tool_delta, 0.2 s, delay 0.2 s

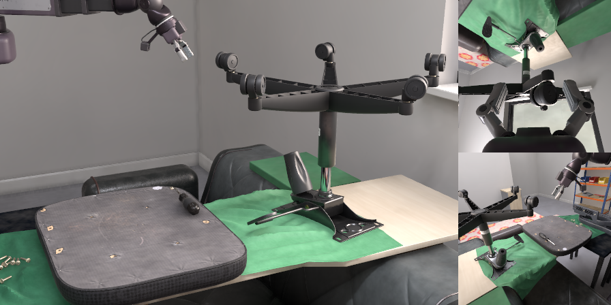R -121 279 1775, 54 84 -8, 15 0 99, 70. Camera 729, 0 30 95, 100 1 0

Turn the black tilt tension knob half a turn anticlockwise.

R506500510
